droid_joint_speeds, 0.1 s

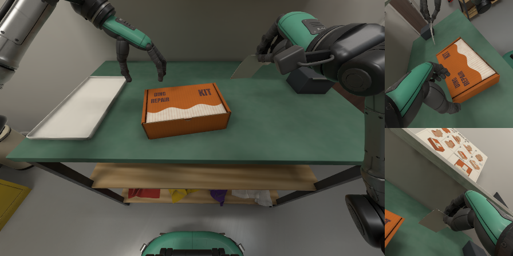R joints 47 37 -10 139 21 -76 31, 570 -178 1015, 68 10 -72, 72 10 69, 0, tips 16 41 123, 21 51 125, 5 52 125, -12 46 120, -27 49 110. L joints 95 38 -48 82 101 -97 -35, 569 139 955, -8 2 -100, -14 99 3, 74, tips 15 -2 124, 21 -91 125, 4 -92 125, -13 -92 122, -27 -91 108. Torso joints 122. Base. Head 0 33. Camera 216 0 1147, 64 0 -77, 0 -100 0

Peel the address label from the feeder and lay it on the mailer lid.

[0.34, -0.43, -0.85, 0.02, -0.79, -0.20, 0.22, 1.00, 0.000, 0.000, 0.000, 0.000, 0.000, 0.000, 0.000, 0.000, 0.000, 0.000, 0.000, 0.000, 0.000, 0.000, 0.000, 0.00, 0.00, 0.00, 0.00, 0.00, 0.00, 0.00, 0.22, 0.000, 0.000, 0.000, 0.000, 0.000, 0.000, 0.000, 0.000, 0.000, 0.000, 0.000, 0.000, 0.000, 0.000, 0.000, 0.000, 0.000, 0.000, 0.00, 0.00, 0.00]
